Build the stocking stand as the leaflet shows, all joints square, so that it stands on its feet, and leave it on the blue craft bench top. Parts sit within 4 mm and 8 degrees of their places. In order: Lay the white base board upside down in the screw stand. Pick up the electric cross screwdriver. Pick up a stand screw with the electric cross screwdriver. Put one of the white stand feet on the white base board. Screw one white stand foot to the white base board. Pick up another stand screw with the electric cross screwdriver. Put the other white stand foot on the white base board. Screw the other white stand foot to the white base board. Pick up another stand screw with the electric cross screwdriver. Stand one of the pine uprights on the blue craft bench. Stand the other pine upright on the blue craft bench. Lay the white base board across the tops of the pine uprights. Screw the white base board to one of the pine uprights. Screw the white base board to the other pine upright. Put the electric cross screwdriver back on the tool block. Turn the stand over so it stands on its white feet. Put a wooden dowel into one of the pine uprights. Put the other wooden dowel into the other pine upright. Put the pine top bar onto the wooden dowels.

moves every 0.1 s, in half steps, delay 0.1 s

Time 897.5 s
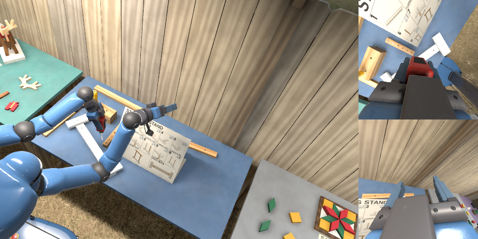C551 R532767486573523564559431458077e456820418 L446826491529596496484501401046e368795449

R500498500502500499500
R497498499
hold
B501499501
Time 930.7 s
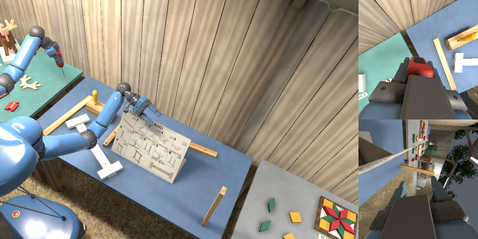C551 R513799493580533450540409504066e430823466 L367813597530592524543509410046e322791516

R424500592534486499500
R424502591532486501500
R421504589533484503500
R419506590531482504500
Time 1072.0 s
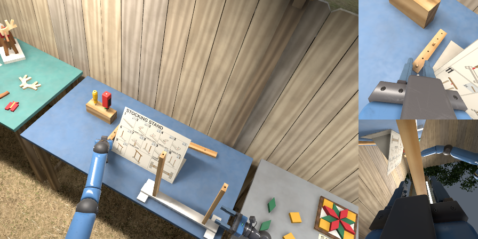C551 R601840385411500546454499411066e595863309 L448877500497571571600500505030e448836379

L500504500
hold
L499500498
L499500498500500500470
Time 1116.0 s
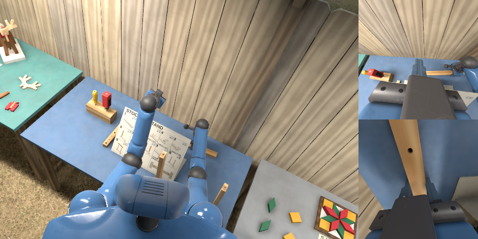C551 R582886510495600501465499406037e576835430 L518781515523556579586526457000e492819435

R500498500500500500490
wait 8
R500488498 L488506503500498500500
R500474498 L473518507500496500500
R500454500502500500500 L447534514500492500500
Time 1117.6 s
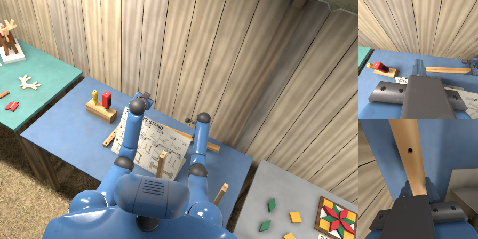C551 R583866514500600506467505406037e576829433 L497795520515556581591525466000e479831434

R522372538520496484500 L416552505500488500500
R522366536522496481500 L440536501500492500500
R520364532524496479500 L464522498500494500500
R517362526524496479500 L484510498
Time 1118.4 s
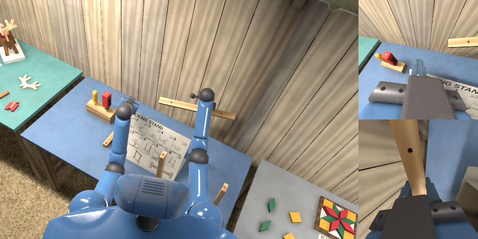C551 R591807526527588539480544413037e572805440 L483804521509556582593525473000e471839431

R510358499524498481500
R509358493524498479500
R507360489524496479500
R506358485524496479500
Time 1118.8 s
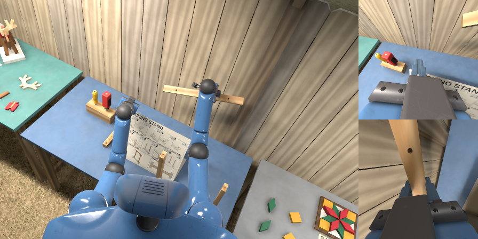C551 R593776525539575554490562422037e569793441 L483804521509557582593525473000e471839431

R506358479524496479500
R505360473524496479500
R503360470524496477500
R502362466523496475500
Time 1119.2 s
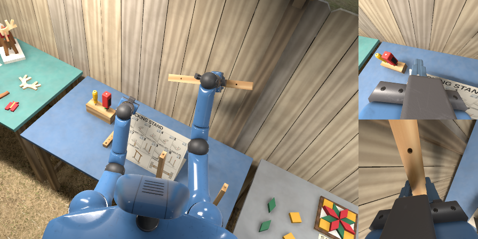C551 R594745519548556567504575434037e566781440 L483804521509556582593525473000e471839431

R502362460523496473500
R501362456523494471500
R499362452525494469500
R498364448525496467500
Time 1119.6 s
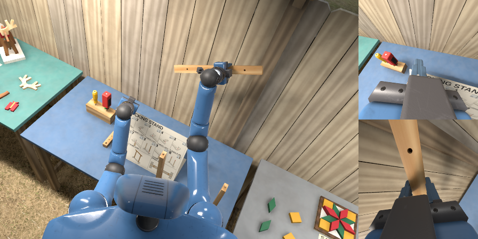C551 R595715510555532577524582448037e563771438 L483804521509556582593525473000e471839431

R494364446524496463500
R490364445523496457500
R487366441523498453500
R481368440520500447500
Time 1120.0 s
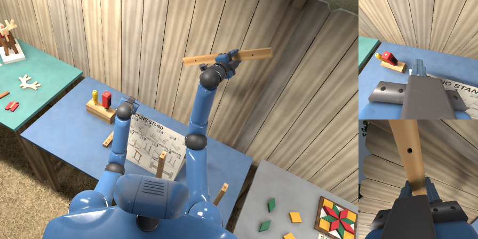C551 R593685498558500581552577463037e560763436 L483804521509556582593525473000e471839431

R474372443520500441500
R466384447519504438500
R461396454519506438500
R452410463519510438500
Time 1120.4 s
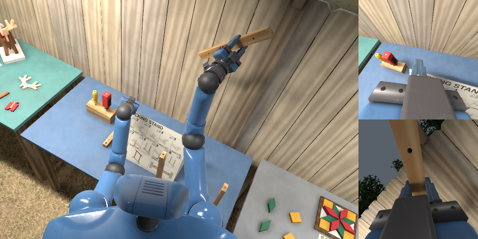C551 R586659486552463577581550469037e556760434 L483804521509556582593525473000e471839431

R448422467519512438500
R441438474517516438500
R437450477518518440500
R432462483520522441500
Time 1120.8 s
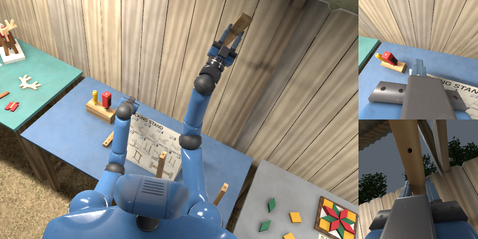C551 R573645480535432565592512463037e553764435 L483804521509557582593525473000e471839431

R430472486522524441500
R428488490524528445500
R428500490526530447500
R429516494527534451500
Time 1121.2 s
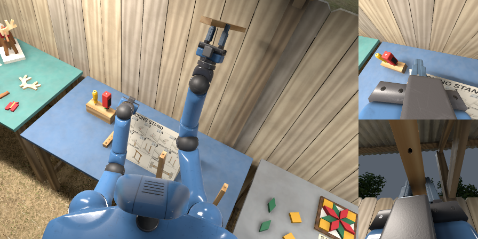C551 R557641477514412545580483443037e552772437 L483804521509557582593525473000e471839431

R435528497529534457500
R454530499523528471500
R474524501516520484500
R482520500515516488500
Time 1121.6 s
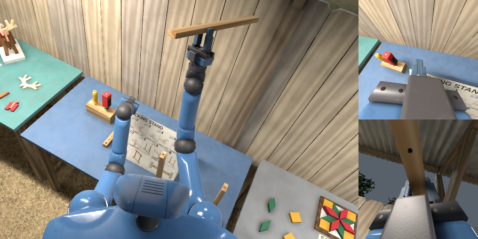C551 R547648477500404528561478424037e551781439 L483804521509557582593525473000e471839431

R484520500513516489500
R480522502513516489500
R480532502517522488500
R485548506523532489500
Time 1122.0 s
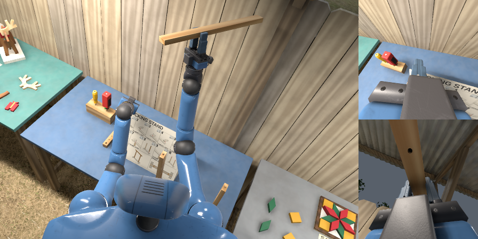C551 R543653477494402517547482414037e551786439 L483804521509556582593525473000e471839431

R489560509527538493500
R495576513528546497500
R504588514528554501500
R514594519527558505500
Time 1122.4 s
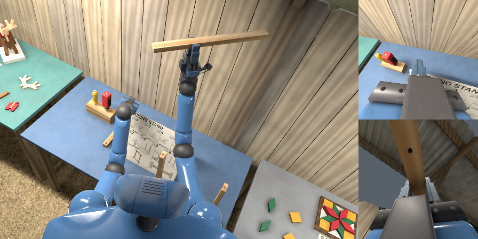C551 R542670480495400499514501401037e552797440 L483804521509557582593525473000e471839431

R524594519523560510500
R530588521518560514500
R530578521512556517500
R524558515507544513500
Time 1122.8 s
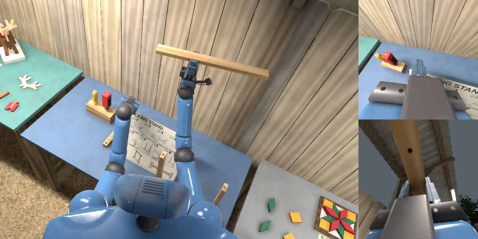C551 R548690485502401486468513406037e555807439 L483804521509557582593525473000e471839431

R515536508505528508500
R508516501502514504500
hold
hold
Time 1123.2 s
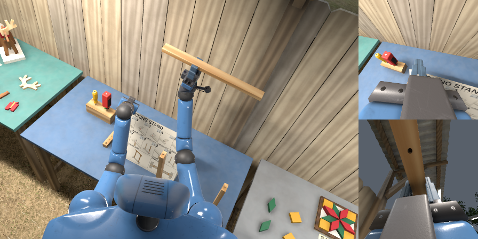C551 R550696486504402483455513412037e556809439 L483804521509556582593525473000e471839431

hold
B498500500
R500498500500500498500 B492500500
L500498498 B482500500
B471500500
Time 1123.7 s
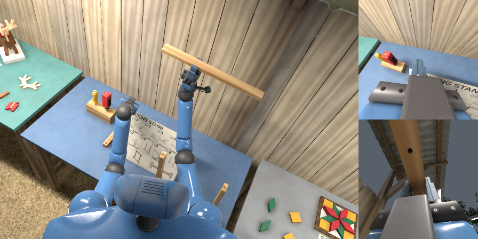C551 R550696485503401483455513412037e556809435 L483805520509557582593524473000e471839428

B460500500
B452500500
B445499499
B440499499
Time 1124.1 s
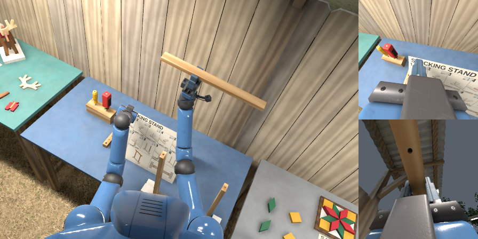C551 R550696465503402483455514412037e555809415 L482804500509557582593525473000e471839407

B437500500
B435500500
B435500500
B436499500
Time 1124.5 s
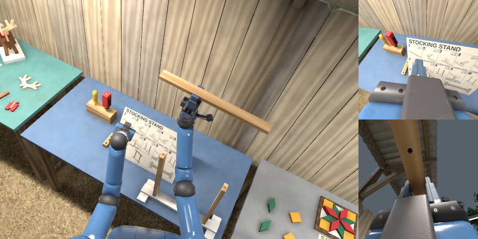C551 R549696437503402483455514412037e555809386 L482804472509557582593525473000e470839379

B439499500
B445500500
B452500500
B460500500
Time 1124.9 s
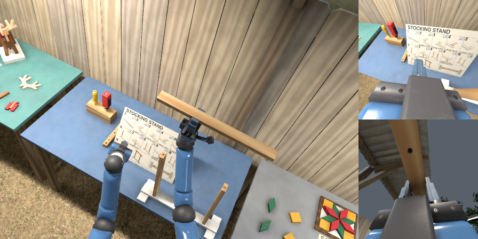C551 R549695410503402483455514412037e554809361 L481803445509556582593525473000e469839354

B469500500
B479500500
B489500500
hold
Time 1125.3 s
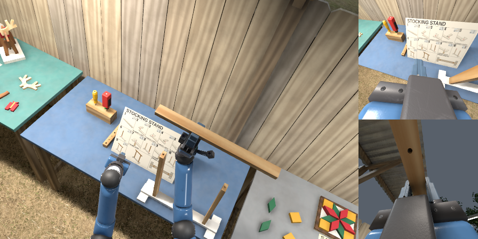C551 R548695397503402483455514412037e553809351 L480804433509556582593525473000e469839344

hold
hold
hold
R499494492
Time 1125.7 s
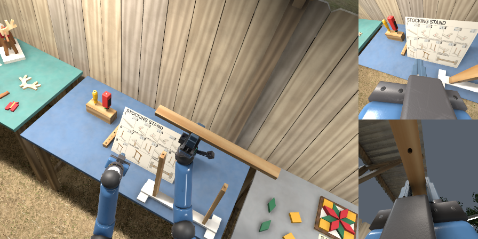C551 R548696399503401483455514412037e553809351 L480805434509557582593525473000e469839344

hold
hold
hold
hold
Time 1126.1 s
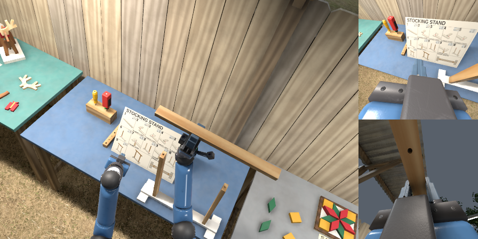C551 R548695398503402483455514412037e553809351 L480804433509556582593525473000e469839344

R500500500
R502514500502500498500
R505534506501502494500
R510566515501500490500
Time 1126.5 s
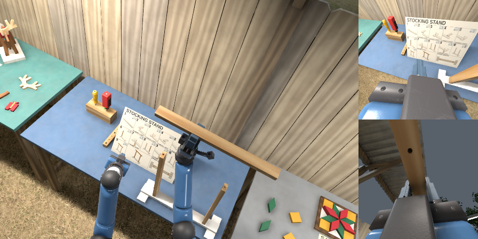C551 R548698398502402482455515412037e555811351 L480804433509556582593525473000e469839344

R514592521501498488500
R519608522499494488500
R516612520495488489500
R506612521491486495500
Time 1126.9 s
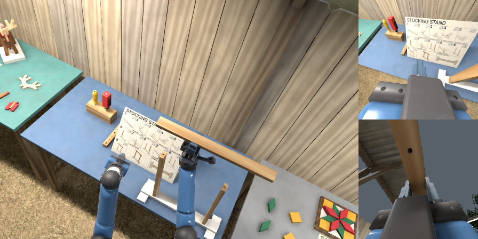C551 R552719403495402483459517410037e560825347 L480804433509557582593525473000e469839344

R497612527488490501500
R483612530487496508500
R476610533487504511500
R469604530489512511500
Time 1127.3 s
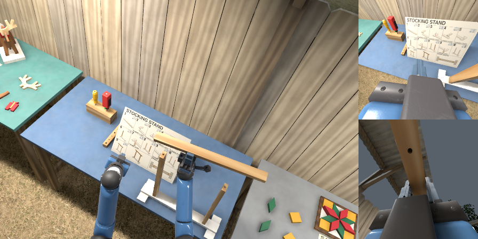C551 R550745409498400492464508407037e557838341 L480804433509557582593525473000e469839344

R468598524491516509500
R477578513494512505500
R489554505498506502500
R496534502
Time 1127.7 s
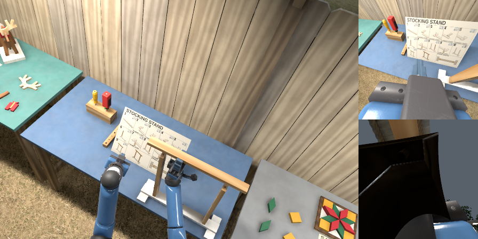C551 R545765414504400497455500411037e553842338 L480804433509557582593525473000e469839344

R500520500
R500506498
hold
hold
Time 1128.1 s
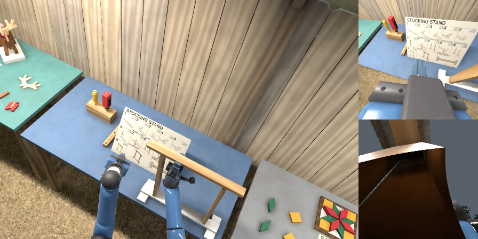C551 R544769414505400497455500411037e553842338 L480804433509557582593525473000e469839344

hold
E499498
E492481
E481452
E469424
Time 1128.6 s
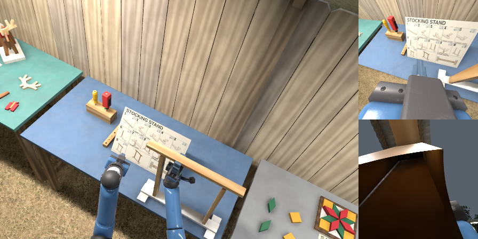C551 R544769414505400497455500411037e553842338 L480804433509557582593525473000e469839344

E464410
E467419
E478447
hold
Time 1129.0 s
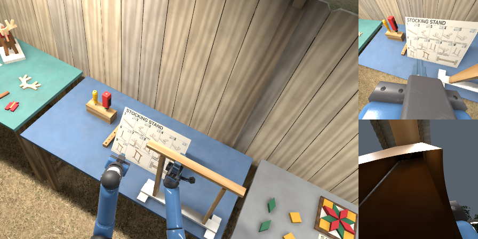C551 R544769414505400497455500411037e553842338 L480804433509556582593525473000e469839344

hold
hold
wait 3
R499500498
R499502498
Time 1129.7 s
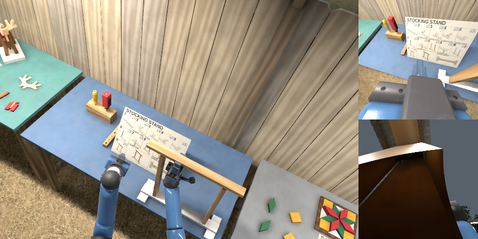C551 R544769414505400497455500411037e553842338 L480804433509557582593525473000e469839344

R497502497498500499500
hold
R499500498
hold
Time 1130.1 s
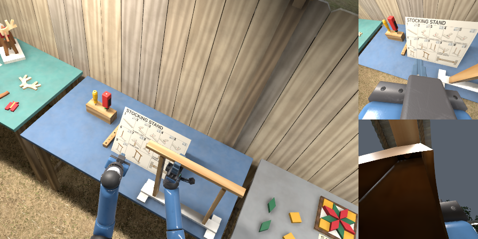C551 R544769414504400498455500411037e553844337 L480804433509556582593525473000e469839344

hold
hold
R499500498
R499504498
R500508500
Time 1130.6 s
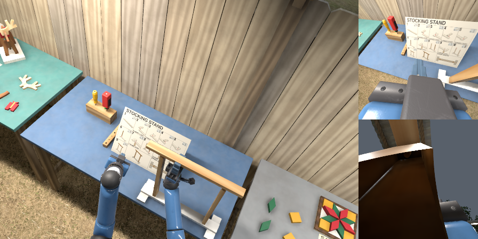C551 R544770414504400498455500411037e553844337 L480804433509557582593525473000e469839344

R501512502
R501514502
R499516502
R499522504
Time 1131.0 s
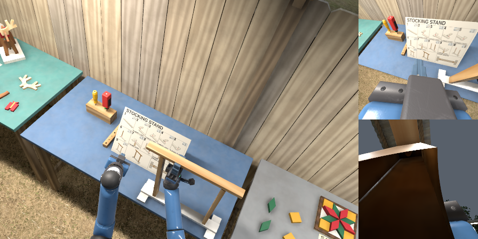C551 R544772414504400497455500411037e554843337 L480804433509556582593525473000e469839344

R500526506
R500528508
R500528508
R500528508498500501500
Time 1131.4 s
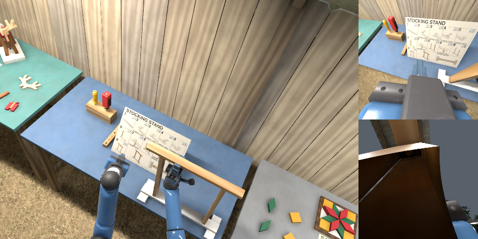C551 R544773414504400497455501411037e554843338 L480804432509556582593525473000e469839344

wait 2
R501512504
R500502500498500501523
R500500500
hold
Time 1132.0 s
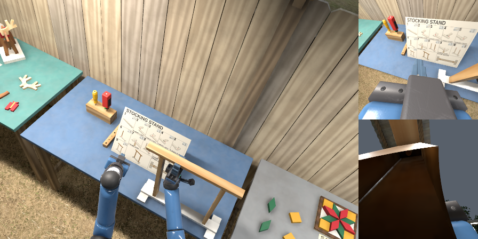C551 R544773414504400498455500411037e554844337 L480804433509557582593525473000e469839344

hold
hold
hold
L500498500
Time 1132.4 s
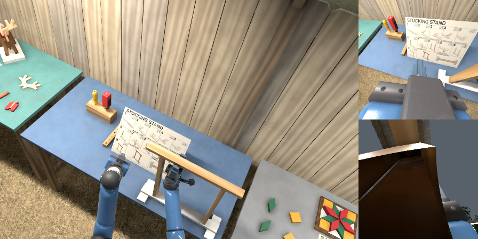C551 R544773414504400498455500411060e554844337 L480804433509556582593525473000e469839344

R499508498 L504484501
R499520498 L509462501501500498500
R498540501 L518432503500500494500
R501554502 L528408504501500491500
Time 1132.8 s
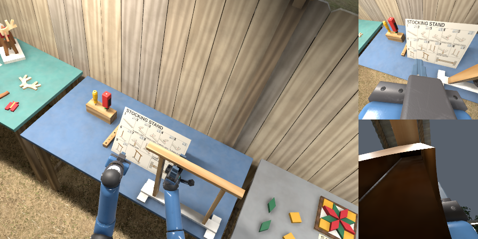C551 R544776414504400498455500411060e554845336 L482798434510556582593523473000e470832347

R509554501498494492500 L540394500503502491500
R520542498497488484500 L551392495503502491500
R536522489494478475500 L562396490501504491500
R545506478493470471500 L570402483503504491500
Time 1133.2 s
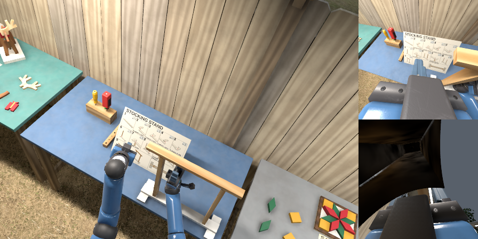C551 R547787414496400500461502408060e559850333 L491776434515554583594517472000e477814352

R527514473501476489500 L581410477503506489500
R499532477507492510500 L589420475503506489500
R477552499502516520500 L592436474501508491500
R472560517492534523500 L601448473500510492500
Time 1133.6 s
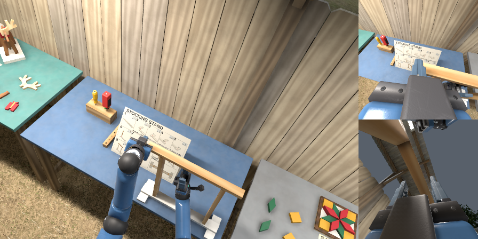C551 R551792409492400498472504404060e560853330 L510757429522551583594510468000e488799351

R481550518491532517500 L610460469500512492500
R489532512492520509500 L615470465500514494500
R495512506497510503500 L616480462499516496500
L617488460497518497500
